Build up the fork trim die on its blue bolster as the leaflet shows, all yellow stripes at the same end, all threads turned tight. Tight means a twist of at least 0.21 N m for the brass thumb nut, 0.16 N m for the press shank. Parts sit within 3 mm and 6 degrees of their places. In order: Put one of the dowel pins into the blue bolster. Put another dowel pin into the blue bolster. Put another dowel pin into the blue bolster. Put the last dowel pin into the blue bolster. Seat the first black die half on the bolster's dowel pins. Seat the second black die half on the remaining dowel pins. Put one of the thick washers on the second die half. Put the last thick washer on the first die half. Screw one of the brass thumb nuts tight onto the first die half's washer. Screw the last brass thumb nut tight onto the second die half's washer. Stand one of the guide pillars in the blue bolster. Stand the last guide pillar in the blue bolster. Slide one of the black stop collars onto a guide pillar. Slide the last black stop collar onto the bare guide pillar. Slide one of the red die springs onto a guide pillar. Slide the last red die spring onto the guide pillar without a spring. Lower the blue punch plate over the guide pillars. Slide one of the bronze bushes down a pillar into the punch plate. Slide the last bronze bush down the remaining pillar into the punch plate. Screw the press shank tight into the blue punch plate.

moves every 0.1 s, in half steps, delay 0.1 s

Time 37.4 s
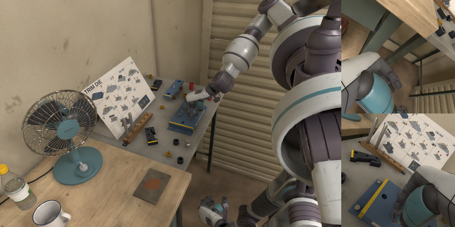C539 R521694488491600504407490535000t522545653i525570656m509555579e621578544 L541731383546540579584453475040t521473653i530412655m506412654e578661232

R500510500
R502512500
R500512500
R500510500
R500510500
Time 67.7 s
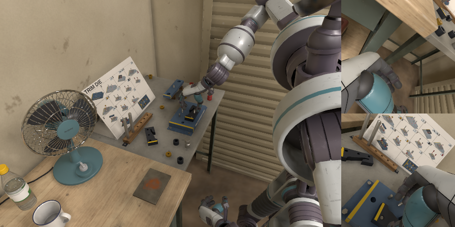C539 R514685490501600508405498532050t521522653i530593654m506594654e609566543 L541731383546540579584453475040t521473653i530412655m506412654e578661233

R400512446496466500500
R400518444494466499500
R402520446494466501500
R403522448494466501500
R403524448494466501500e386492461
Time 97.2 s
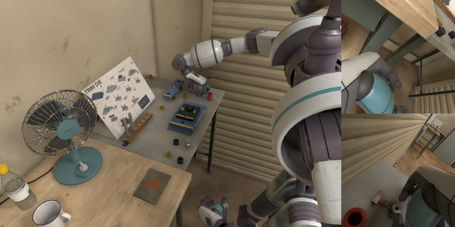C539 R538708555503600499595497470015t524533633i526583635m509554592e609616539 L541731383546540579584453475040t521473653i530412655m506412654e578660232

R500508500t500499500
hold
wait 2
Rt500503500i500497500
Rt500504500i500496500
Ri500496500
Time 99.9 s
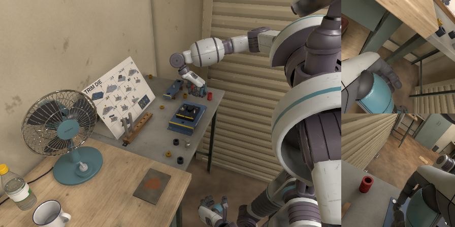C539 R530692522503600500581498441005t524538633i527574635m509554580e610614540 L541731383546540579584453475040t521473653i530412655m506412654e578660232

R480488395496530500500
R479494403496528502500
R483502418496524500500
R487504440498518500500
R491504459498512502500
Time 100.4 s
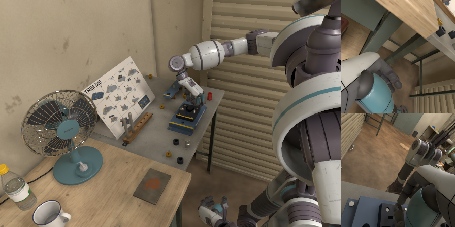C539 R526691500503600499567497426006t524538633i527574635m509555579e608618539 L541731383546540579584453475040t521473653i530412655m506412654e578660232

R495504477
Rt500504499i501496498m500501499
Rt500502500i500498499m500500501
Rm500500502
Rm500499504
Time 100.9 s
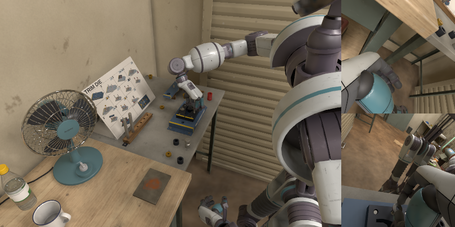C539 R525692496502600498564497424006t524538633i527574635m509555579e608619538 L541731383546540579584453475040t521473653i530412655m506412654e578660232

R500502498t500503499i501497499
R498506496
R498508496
R498506500
R500504500
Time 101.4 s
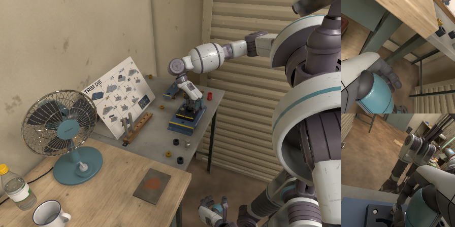C539 R525693496502600498564497424006t524538633i527574636m509555583e608620538 L541731383546540579584453475040t521473653i530412655m506412654e578660232

R500504500
R500506500
R500506500
R500508500
R500510500
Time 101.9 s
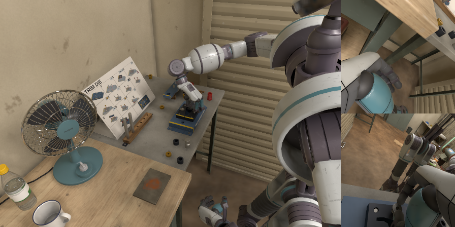C539 R525694496502600498564497424006t524538633i527574636m509555583e608620538 L541731383546540579584453475040t521473653i530412655m506412654e578660232

R500510500
R502512500
R500512500
R500510500
R500506502
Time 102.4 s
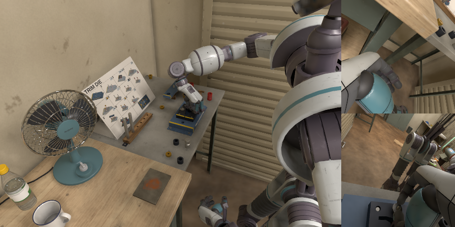C539 R525697496502600498564497424006t524538633i527574636m509555583e607621538 L541731383546540579584453475040t521473653i530412655m506412654e578660232

R500506502
R500504500
hold
Ri500496498m500500501
hold
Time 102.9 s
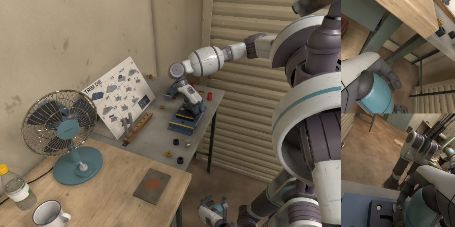C539 R525698496502600498564497424005t524538633i527574636m509555583e607622538 L541731383546540579584453475040t521473653i530412655m506412654e578660232

hold
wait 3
R500500500500498500500i500497499m500500499
R500500500500494498500t500501500i500499500m500500499
R500500500500492498500t500499500i500501500m500500501
R498500500500494500500m500500501
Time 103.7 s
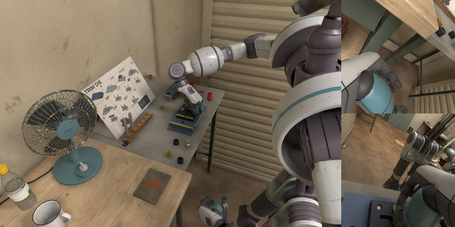C539 R525698496503600498566497425006t524538633i527574636m509555583e606622537 L541731383546540579584453475040t521473653i530412655m506412654e578660232

R500500500500494500500t500498500i500502500
R500500500500492500500t500497500i499505500m500500503
R500502500500492500500t500494500i499507499m500500505
R500500500500494500500t500492501i499509499m500500506
R500494500t500495500m500500505
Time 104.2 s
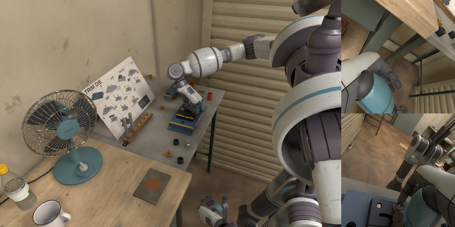C539 R525698496503600498571497430014t524533633i526581635m509554588e605623537 L541731383546540579584453475040t521473653i530412655m506412654e578660232

R500484500m500500504
R500474500
R500466500
R500470500
R500480500
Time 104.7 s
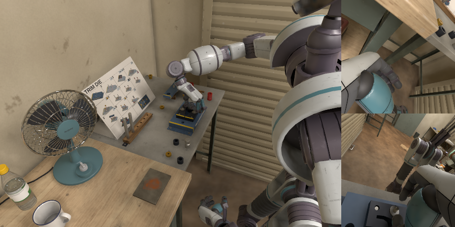C539 R525692496503600498571497430020t524530633i525586635m509554593e606621538 L541731383546540579584453475040t521473653i530412655m506412654e578660232

hold
hold
hold
Rt500500501i500502503m500500501
Rt501493509i500511512m499501514
Rt501478519i501527519m498512538
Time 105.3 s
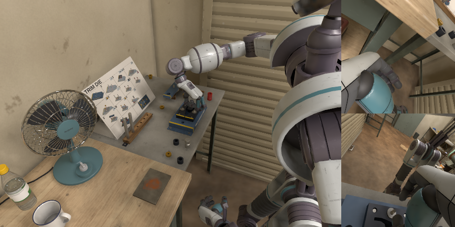C539 R525691496503600498571497430021t524530634i525588637m509554594e606620538 L541731383546540579584453475040t521473653i530412655m506412654e578660232

Rt501465518i506536515m499547556
Rt500466508i507526506m501571544
Rt497480500i507511500m502561521
Rt497490498i504506499m502529502
Rm501511500
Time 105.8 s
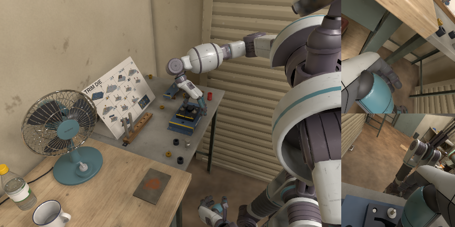C539 R525691496503600498571497430115t523489653i533626655m508624655e606620538 L541731383546540579584453475040t521473653i530412655m506412654e578660232

hold
Rt499505501i500499500m500498500
R498490498t500509502i500496501m500492500
R495478493t500511501i500493500m500489500
R483468472502506500500t500511500i500493499m500489500
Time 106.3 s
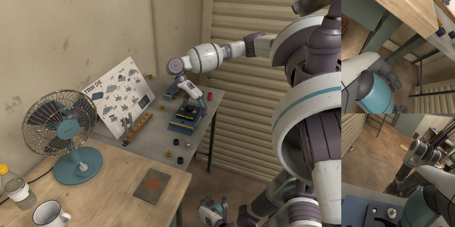C539 R525689496503600498572497430109t522493653i533623656m509624655e606620538 L541731383546540579584453475040t521473653i530412655m506412654e578660232

R470468446500514500500t500510500i500494499m500489500
R456480424500522500500t499510500i500494499m500489500
R448496413500526500500t500510500i500492500m500489500
R444510407500526500500t500511500i500490500m500489500e448538480
R445518405498526500500t500510500i500489500m500489500e448538478
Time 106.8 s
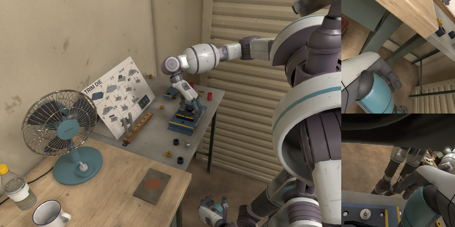C539 R515685479503600499559498420078t521510654i533611655m509606655e595627535 L541731383546540579584453475040t521473653i530412655m506412654e578660232

R446522407498526502500t500509500i500489500m500489500
R446528407498526502500t500509500i500489500m500489500
R446528407500526502500t500508500i500489500m500495500
R446530407498528502500t500498500i500499500m500499500
R446530409498528502500t500502499i500498499m500497499
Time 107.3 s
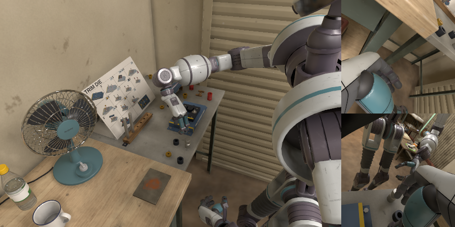C539 R501691455503600499539498408049t521523654i533594655m509592655e582639526 L541731383546540579584453475040t521473653i530412655m506412654e578660232

R448532411500526502500t500501500i500497500m500497500
R453530420500522502500t500505500i500495500m500498500
R462524431498518504500t500504500i500496500
R472516450498514504500i500499500m500499500e480518482
R483510470500510502500t499500500m501500500
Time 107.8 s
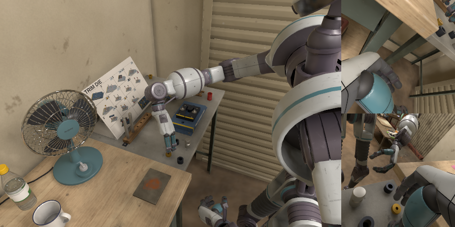C539 R489698434503600498520498402043t522526653i533590654m509589655e572648518 L541731383546540579584453475040t521473653i530412655m506412654e578660232

R491506487t500501500i500499500m500499500
Rm500501500
hold
hold
R506506499m500499500
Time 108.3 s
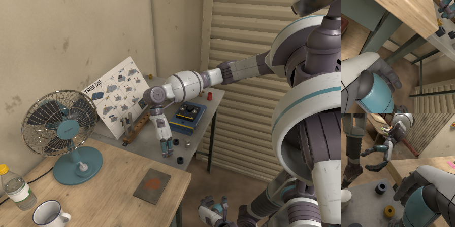C539 R487699432502600498517498402042t521527653i533589655m509590655e571648517 L541731383546540579584453475040t521473653i530412655m506412654e578660232

R514510498t500503500i500496500m500496500
R514520498i500499500m500498500
R510526499t500501500
R506528499i501500500m500499500
R502520500t500503499i500497499m500497499
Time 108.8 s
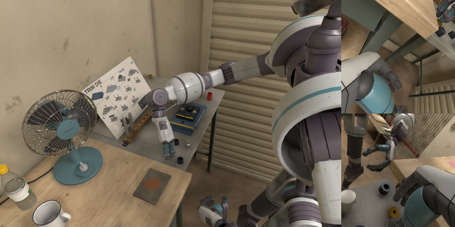C539 R490704431502600498517498402038t521529653i533588655m509587655e574650517 L541731383546540579584453475040t521473653i530412655m506412654e578660232

R500510500500500502500t500501500i500499500m500499500
Rt500501500
R500500500t500503500i500499500m500499500
Rt500500501i500499500m500500501
Rt500500501m500498500
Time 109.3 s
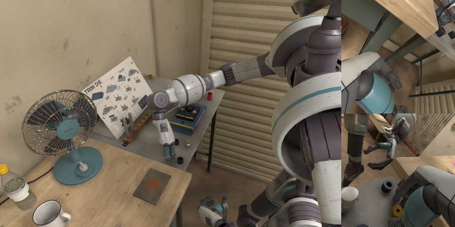C539 R490706431501600498517498402034t522531653i534586654m509585655e574650517 L541731383546540579584453475040t521473653i530412655m506412654e578660232

Rt500503500i500496500m500495500
Rt500506499m500494499
Ri500496501m500495500
Rt500504500i500496500m500495500
Rt500503500i500495500m500495500
Rt500498500i500494500m500500499
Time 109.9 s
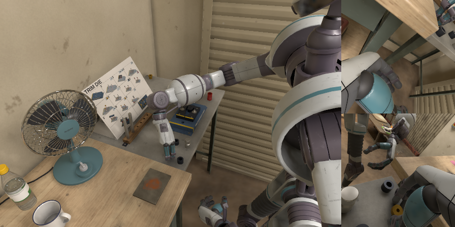C539 R490706431501600498517498402022t522536653i534580655m509578655e574650517 L541731383546540579584453475040t521473653i530412655m506412654e578660232

Ri500495500m500501500
Ri500497500
Rt500506499i500498499m500497499
Rt501510498i499498498m500495498
Rt500508499i499498499m500496499
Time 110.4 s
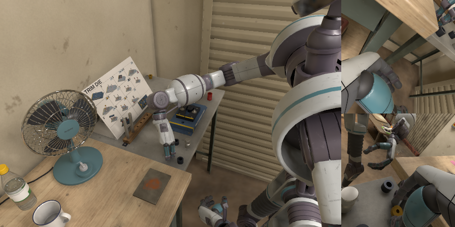C539 R490706431501600498517498402020t521535653i534576655m509577654e574650517 L541731383546540579584453475040t521473653i530412655m506412654e578660232

R500498502i499497499
R502488504t500507499i500496499m500496499
R505476509500498500500t501509498i500495499m500495498
R517462530500490500500
R530456556500480500500t501510497i499494498m499494498
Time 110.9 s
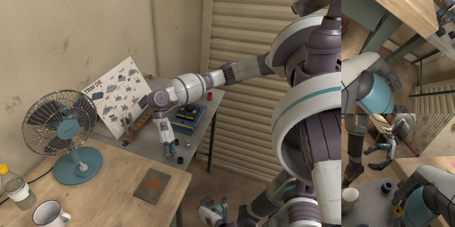C539 R492701434501600498520498402019t522537653i534576655m509577654e575648519 L541731383546540579584453475040t521473653i530412655m506412654e578660232

R541456577498474498500t501511497
R548462590498470498500t501513497i499494498m499493498
R551466595500468498500t501514496i499493498
R551470595502466498500
R551474597500466498500m500493497e536450532
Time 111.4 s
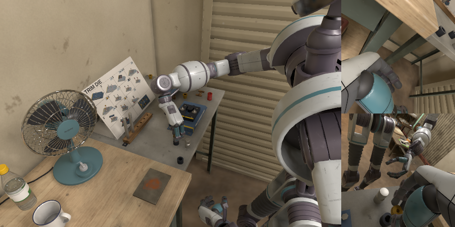C539 R504691456501600498545497411018t522537653i534575654m509576655e585637528 L541731383546540579584453475040t521473653i530412655m506412654e578660232

R551478597500466498500
R551482599502466498500
R551486597502466498500
R551488599502468498500
R551492595500468498500
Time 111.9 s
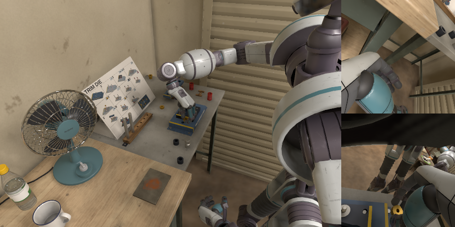C539 R515687478501600497567497426018t522537653i534575654m509576654e597626535 L541731383546540579584453475040t521473653i530412655m506412654e578660232

R545498584500470496500
R536502569502476498500
R527504547502484498500
R517504530502490498500
R509504513502494498500
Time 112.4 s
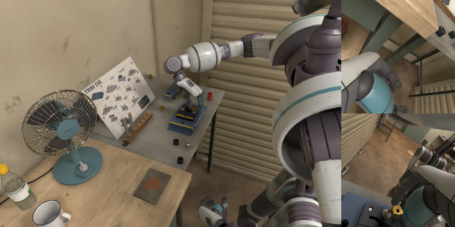C539 R525687497503600498581496441018t522537653i534575654m509576654e604620538 L541731383546540579584453475040t521473653i530412655m506412654e578660232

R502502504
hold
hold
hold
R500502500
R502504500
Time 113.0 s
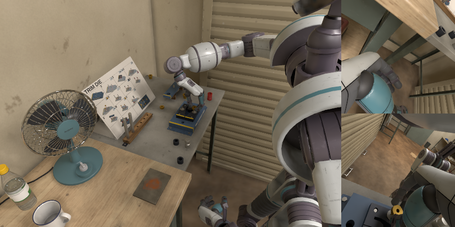C539 R526687497503600499582497442018t522537653i534575654m509576654e604620538 L541731383546540579584453475040t521473653i530412655m506412654e578660232

R502506500
R500504500
R500504500
R500504500
R500506500
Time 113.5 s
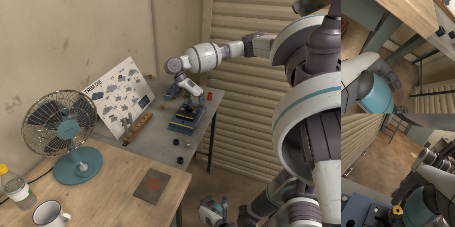C539 R526688497503600499582497442018t522537653i534575654m509576654e604621538 L541731383546540579584453475040t521473653i530412655m506412654e578660232

R500506500
R500506500
R500506500
R500508500
R500506500
